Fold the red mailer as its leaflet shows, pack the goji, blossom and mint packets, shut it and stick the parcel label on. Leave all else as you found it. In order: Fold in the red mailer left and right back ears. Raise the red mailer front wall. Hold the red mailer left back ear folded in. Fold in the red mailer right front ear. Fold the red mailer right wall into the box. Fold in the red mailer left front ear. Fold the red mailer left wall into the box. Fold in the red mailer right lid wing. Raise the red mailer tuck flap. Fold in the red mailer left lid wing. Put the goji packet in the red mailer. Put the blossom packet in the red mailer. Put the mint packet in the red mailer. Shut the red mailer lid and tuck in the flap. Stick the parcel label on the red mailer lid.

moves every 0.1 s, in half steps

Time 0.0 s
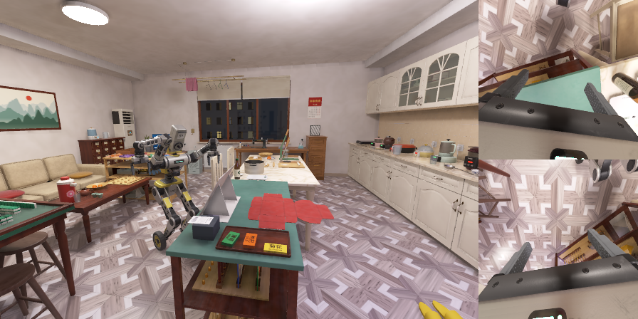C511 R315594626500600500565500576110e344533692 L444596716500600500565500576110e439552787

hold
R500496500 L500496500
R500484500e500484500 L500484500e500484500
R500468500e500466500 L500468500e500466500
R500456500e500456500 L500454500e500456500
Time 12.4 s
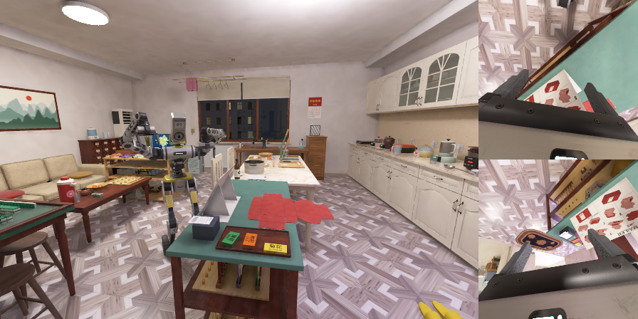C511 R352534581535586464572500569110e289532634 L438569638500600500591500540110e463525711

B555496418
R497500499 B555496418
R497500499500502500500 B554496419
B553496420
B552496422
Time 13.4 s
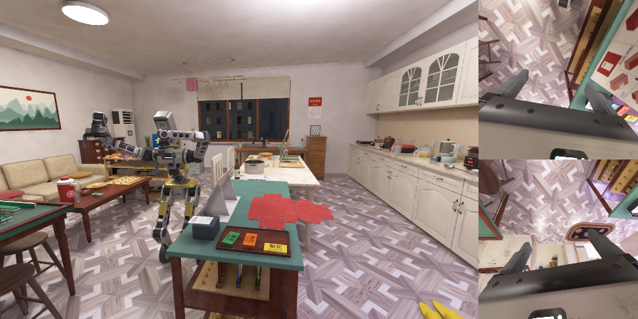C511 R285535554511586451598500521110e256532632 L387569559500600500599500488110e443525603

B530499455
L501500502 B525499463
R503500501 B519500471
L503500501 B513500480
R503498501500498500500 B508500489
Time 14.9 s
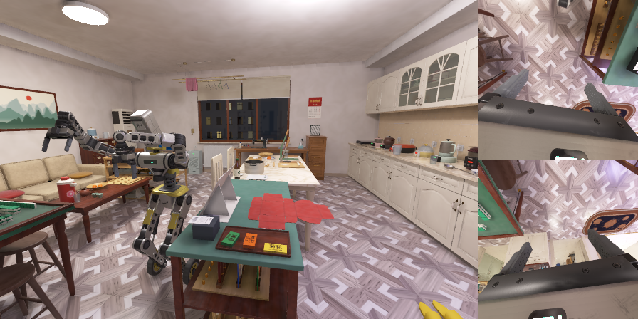C511 R248534522501586450600500502110e236532607 L349569506500600500595500468110e415525542

B568499483
B569499484
B568499484
B565499484
B561499484
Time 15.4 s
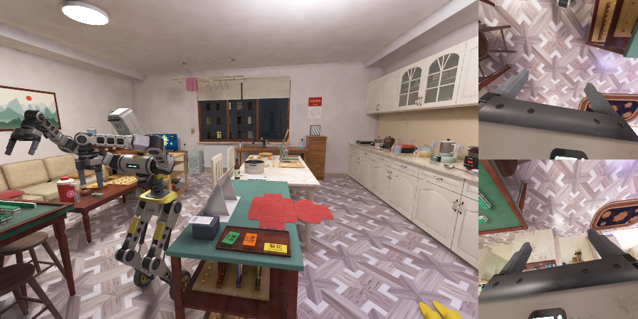C511 R229535494498586450600500496110e222532580 L329569472500600500593500462110e397525503

B556500486
B550500488
B542500490
B533499492
B524499494
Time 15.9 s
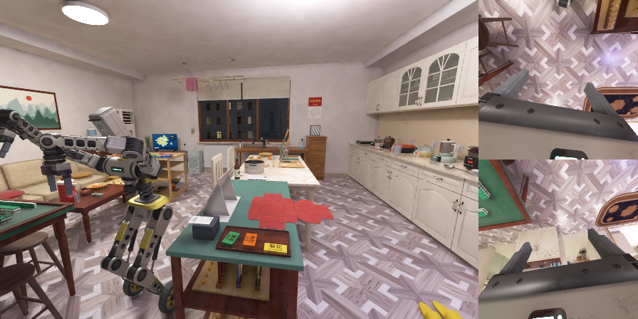C511 R216535477496587450600500492110e212532561 L315569451500600500591500459110e382525477

B515500496
B507500498
B503500502
B505500506
B510500509
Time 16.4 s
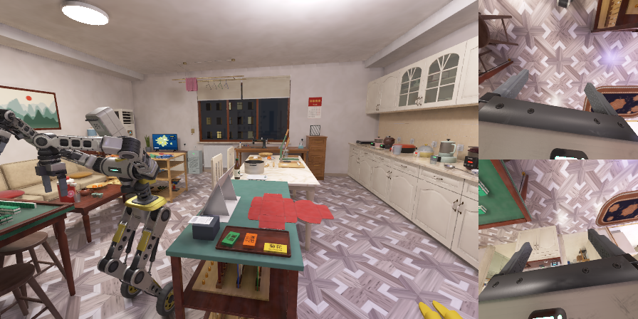C511 R215534473496586450600500492110e210532557 L314569447500600500591500459110e380525473

L501502497 B516500512
B520501516
B524501520
L502500499 B527501523
R501500497 B531500526
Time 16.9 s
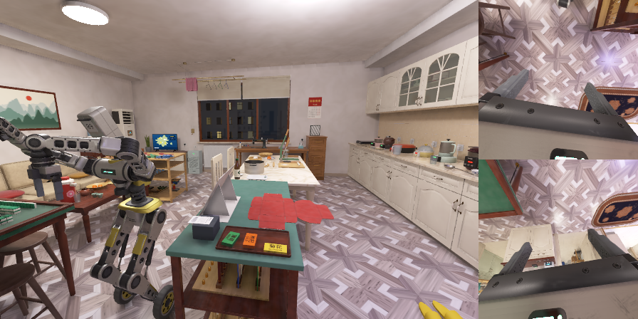C511 R217534453500586450600500499110e207532539 L318569435500600500594500466110e383525466

B535501530
B539501533
B542501536
B546501539
B549502542
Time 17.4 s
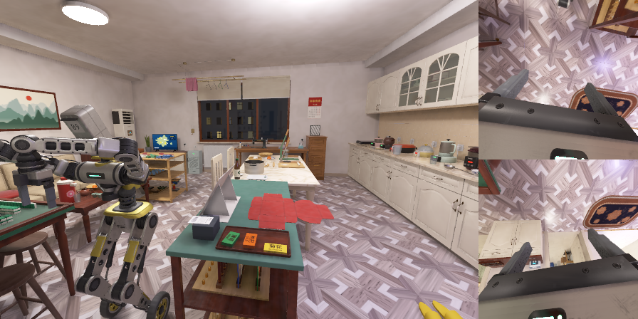C511 R226534418507586450599500513110e204532503 L328569414500600500598500479110e388525454

L502502499 B552503544
B555503547
B558502549
B561502552
B563503554
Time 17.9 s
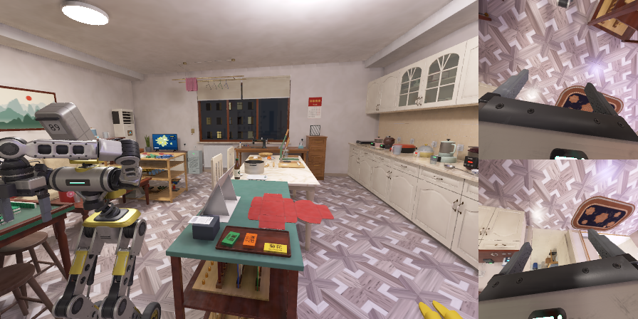C511 R242534377515586452596500529110e208532453 L344569390500600500600500495110e397525438

L502500499 B565504556
B567504557
R502500499 B569504559
B571504560
B573504561
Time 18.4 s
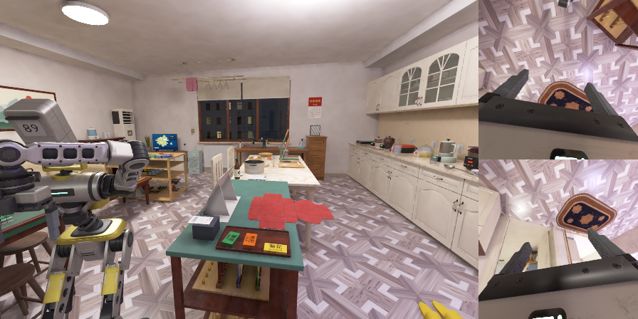C511 R279534324526586457586500551110e225532395 L375569360500600500598500519110e413525421

B574504562
B574504564
B575504564
B575504564
B576505565
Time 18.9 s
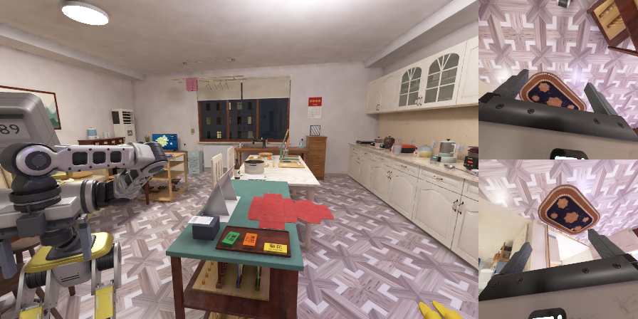C511 R327534280535587464571500570110e257532337 L411569339500600500591500542110e433525407

B576505565
B576505564
B575504564
B574504564
R501500502 B573504563
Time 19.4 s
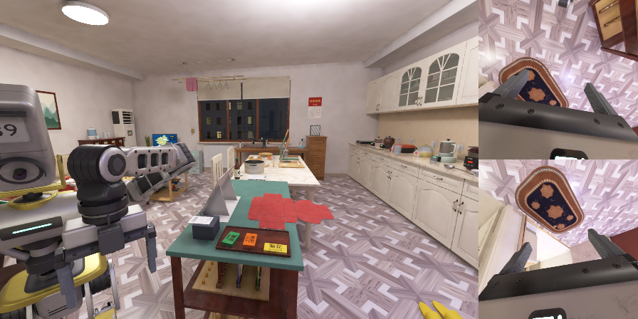C511 R385534250543587474552500585110e303532287 L452569327500600500578500563110e457525399

B572504561
B571504560
B569504559
B568504558
B566503556
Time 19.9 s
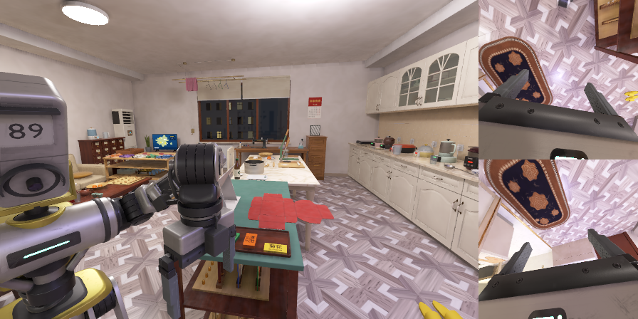C511 R437534235547587483534500594110e355532253 L488569325500600500563500577110e481525396

B563503554
B560503551
R498498501 B558503549
B555502547
B552502545
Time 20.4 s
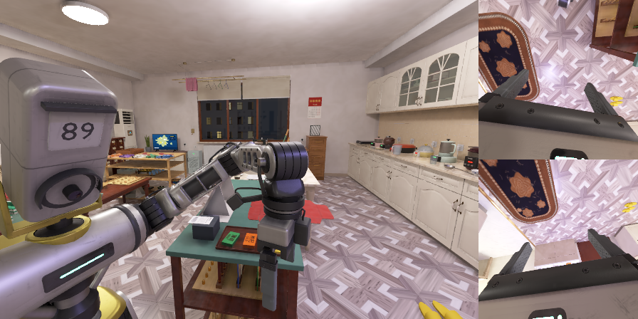C511 R493535232550587493513500599110e405532233 L524569330500600500546500589110e500525398

B549502542
B546501539
B542501536
B538501533
B535501529
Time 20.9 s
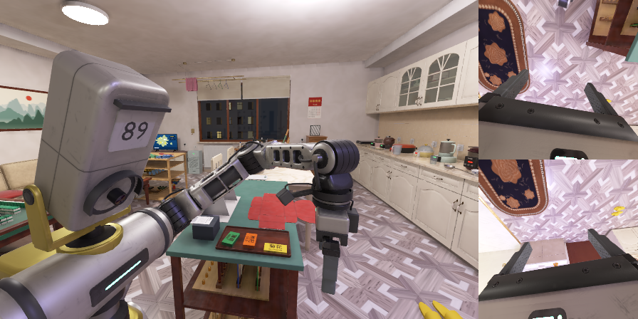C511 R530534236550587500500500600110e444532225 L547569338500600500533500594110e515525402

B531501526
R499500498 L499500498 B527501523
B523500520
B519500516
R496500498 B515500513
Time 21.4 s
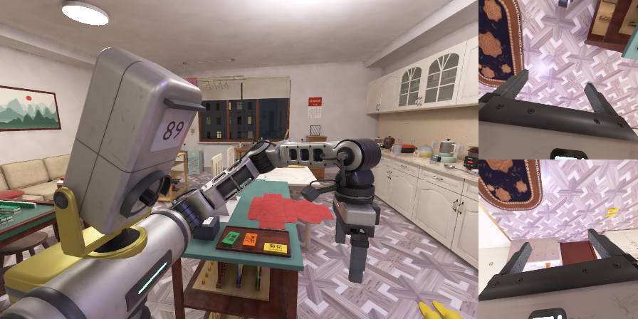C511 R550535241550587504492500600110e467532223 L559569343500600500526500597110e523525405

R497500499 B511500509
B506500505
B503500502
L499498498 B503500502
B507500503
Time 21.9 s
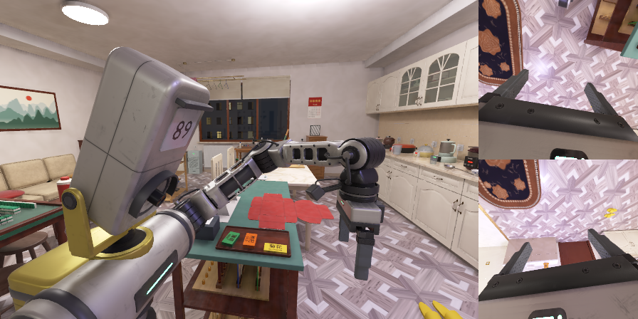C511 R554534242550586505490500600110e472532222 L562569344500600500524500597110e525525405

B512500506
B517500508
B521500510
B526500512
B531501515
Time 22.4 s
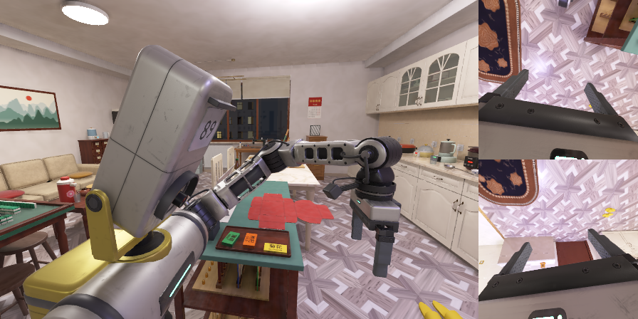C511 R568534243550586507487500599110e485532221 L572569346500600500521500598110e532525406

B535501517
B538501519
B542501520
L501500502 B547501522
L501502502 B551501524
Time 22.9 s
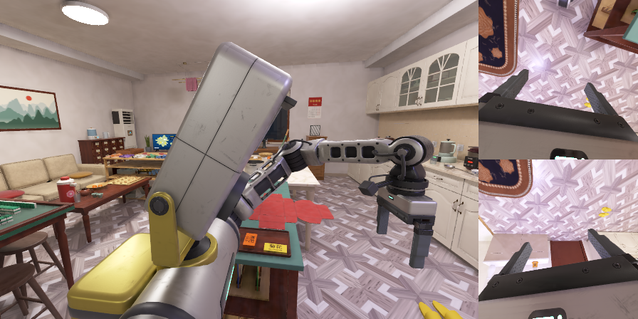C511 R594534248549586510480500598110e515532220 L591569351500600500514500599110e548525408

B554501526
R501500502 B556501527
B559501529
B563502530
B566502531
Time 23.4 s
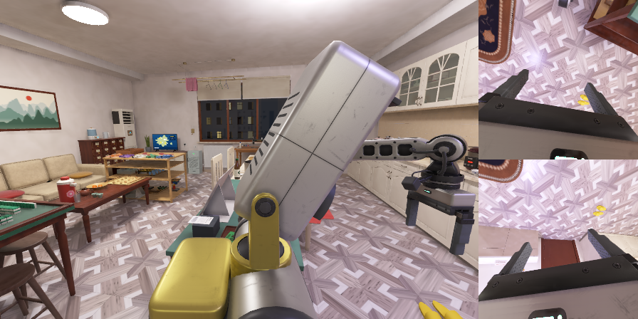C511 R637534260548586516469500595110e558532223 L622569362500600500503500600110e571525413

B567502532
B569502534
B571502534
B573502535
B574503535
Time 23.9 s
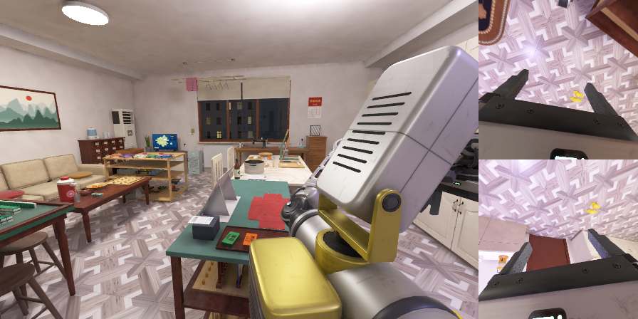C511 R684534279545586522457500590110e608532232 L655569378500600500490500599110e597525422

B575503536
B575503536
B575502537
B575502536
B575502536
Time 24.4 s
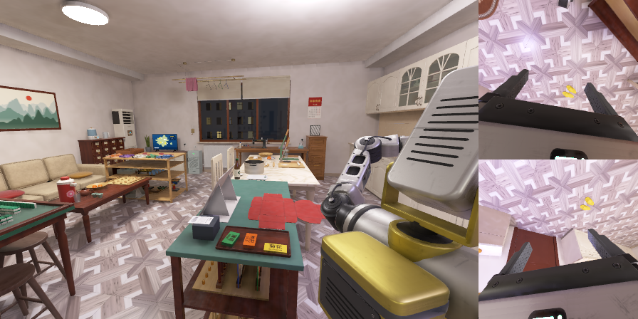C511 R729534306542586528445500583110e661532249 L688569400500600500476500597110e624525435

B574503536
B573503535
B572502534
B571502534
L500500500 B569502534
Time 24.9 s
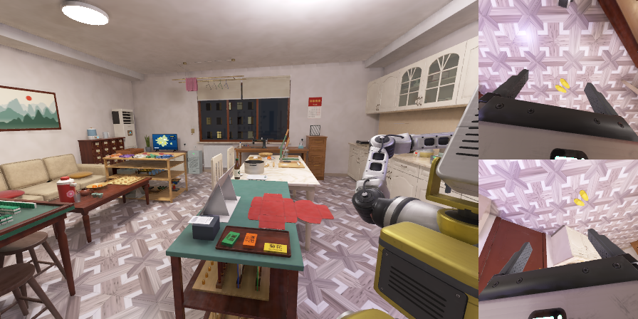C511 R766535334538586533435500576110e710532272 L714569422500600500465500594110e648525452

B567502532
B565502531
B562502530
B559501528
B556501527
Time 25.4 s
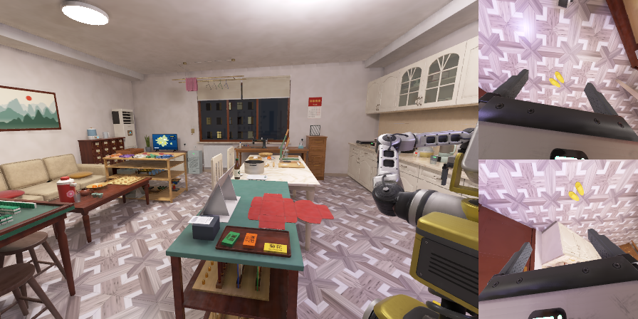C511 R801534368534587537426500568110e750532297 L738569449500600500453500588110e668526469

B552501525
B549501524
B545501522
B542501520
B537501518
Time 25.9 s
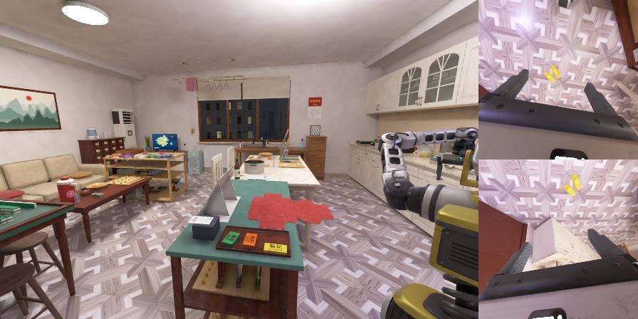C511 R821534393530587540421500561110e777532319 L751569469500600500446500584110e681526483

R499498498 B533500516
B529500514
B525500511
B520500509
R499500498 B515500507
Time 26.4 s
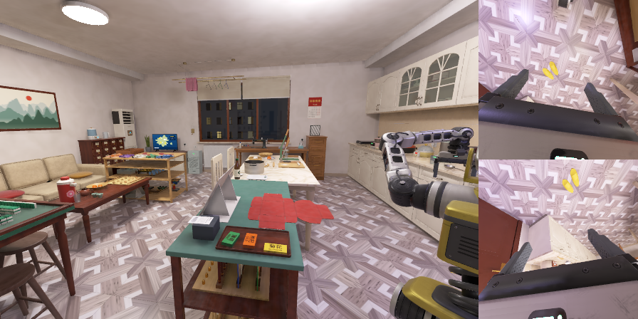C511 R831534407529587541418500558110e792532332 L758570479500600500442500582110e688526491

B510500505
B505500503
B503500503
B505500506
B509501513
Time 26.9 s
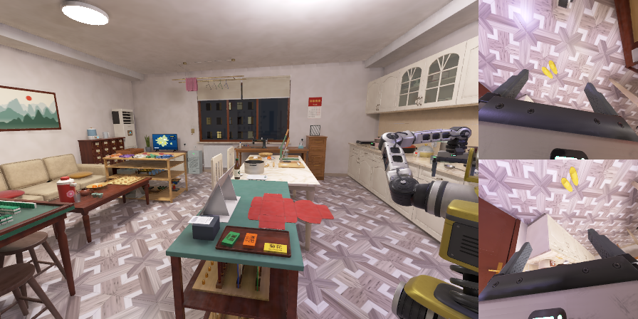C511 R833534412528586542417500556110e796532336 L759569483500600500441500580110e689525493

B515501521
R500500504 B521500529
B526500536
B530501542
B534502549
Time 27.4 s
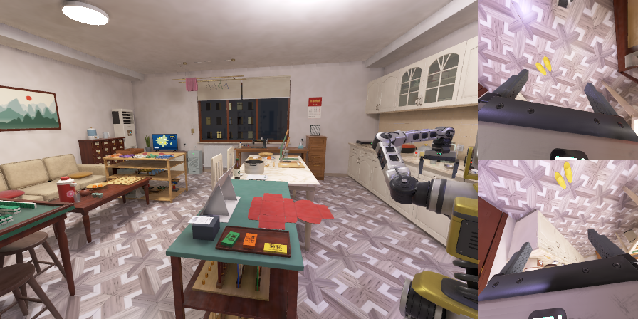C511 R838534435523586545411500546110e810532357 L756569497500600500432500573110e685525500

B539502555
R499502503 L499500503 B543502561
B546503565
B549503570
B552504574
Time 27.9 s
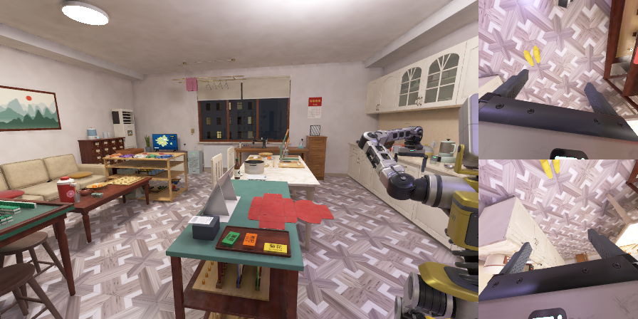C511 R839534491511586549402500522110e830532402 L743569530500600500415500553110e675526512

B554504577
B556504580
R498498501 B557504582
B558505583
B559505584
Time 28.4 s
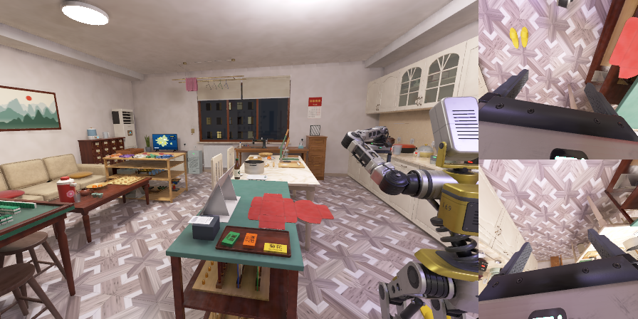C511 R821534554495587550400500491110e840532465 L718569562500600500403500525110e659526524

L497500499 B559504584
B558504583
B557504581
B556504579
B554504576
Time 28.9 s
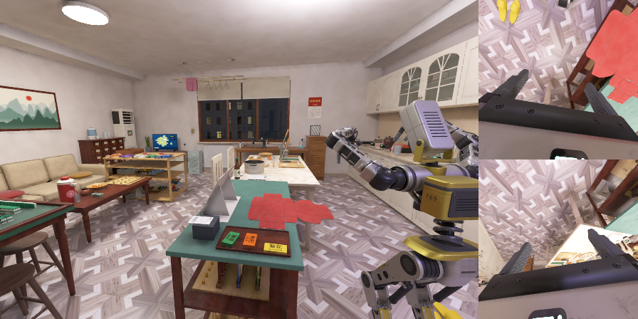C511 R785534608480587546408500461110e829532530 L685569585500600500400500494110e639526531

B551504573
B548503569
B545503564
B541502559
L500500500 B537502553
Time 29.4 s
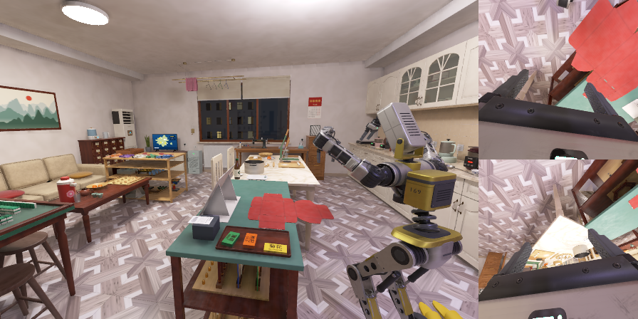C511 R745535642470587540420500440110e806532579 L654569595500600500404500470110e622526531

L502500499 B533501547
B529501540
R502500499 B524501534
R503500498 B518501527
B513500519
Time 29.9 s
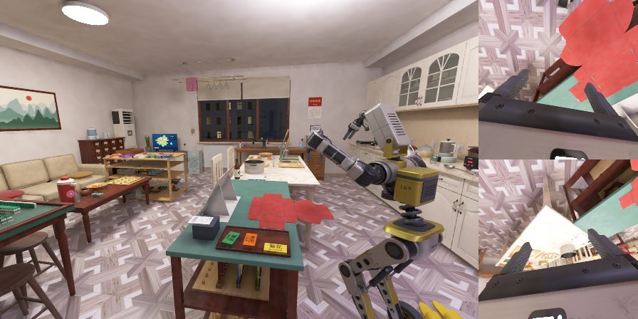C511 R721535656465587536429500430110e788532603 L637570597500600500409500458110e613526530

L503498501 B508500511
R503500501
hold
R502498499
hold
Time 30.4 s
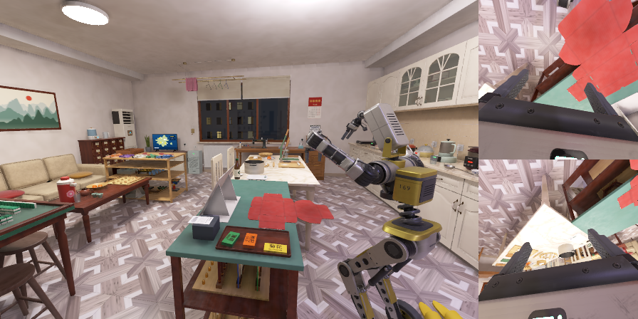C511 R719534657464586535429500429110e786532606 L635569597500600500410500457110e612526530

R500500500
hold
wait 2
B501500498
B509500487
B521499470
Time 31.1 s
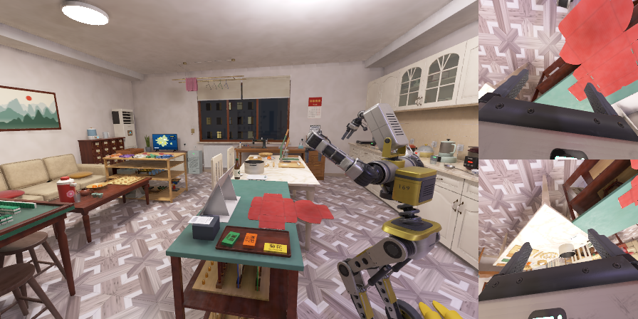C511 R720534657464586536429500429110e787532606 L636569598500600500410500457110e611526533

R501504506 L500502504 B531499456
L501502506 B533499453
R502500499 B527499462
B515499479
B505500498
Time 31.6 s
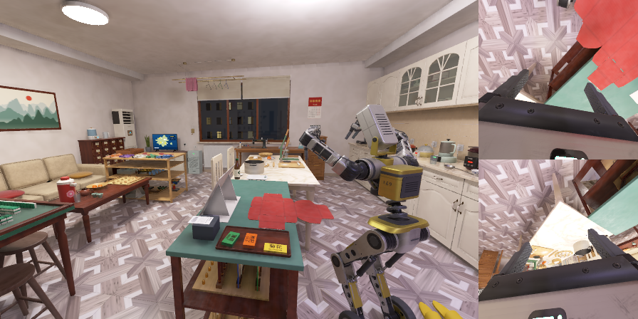C511 R736535669470587540420500440110e795532609 L644569623500600500404500471110e611525561

R498498497 L497498495 B502500512
L496500498 B505500522
B509500530
R497502502 B512501539
L499500498 B515501548
